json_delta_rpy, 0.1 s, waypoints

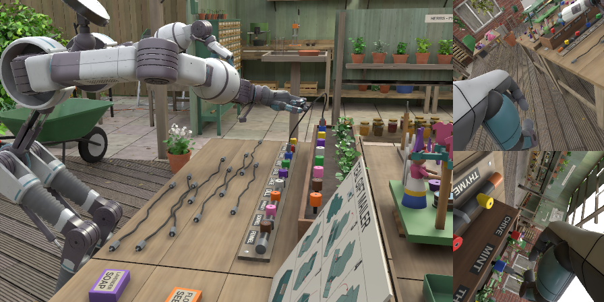R 960 105 181, 90 -40 -20, 41 91 0, 10, tips 24 37 133, 26 80 135, 9 54 93. L 541 597 233, 0 0 -100, -98 18 0, 9, tips 24 -37 133, 26 -79 135, 9 -54 93. Base. Camera 1034 -1515 499, -21 94 -28, 98 22 -1

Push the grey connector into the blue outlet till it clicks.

{"right": {"position": {"x": -52.1, "y": 4.8, "z": 7.3}, "rotation": {"roll": -0.1, "pitch": 0.1, "yaw": -0.3}, "thumb": {"thumb_x": 0.1, "thumb_y": -0.3, "thumb_z": -0.2}, "index": {"index_x": 0.1, "index_y": 0.2, "index_z": 0.0}, "middle": {"middle_x": 0.0, "middle_y": 0.0, "middle_z": 0.2}}, "left": {"position": {"x": 0.1, "y": -0.5, "z": -0.7}, "rotation": {"roll": 0.7, "pitch": 0.0, "yaw": -0.2}, "grip": 0.08, "thumb": {"thumb_x": 0.1, "thumb_y": -0.1, "thumb_z": 0.0}, "index": {"index_x": -0.4, "index_y": -1.3, "index_z": -0.1}, "middle": {"middle_x": 0.0, "middle_y": -0.1, "middle_z": 0.2}}, "base": {"forward": -0.1, "left": 0.3, "turn_left": 0.0}}
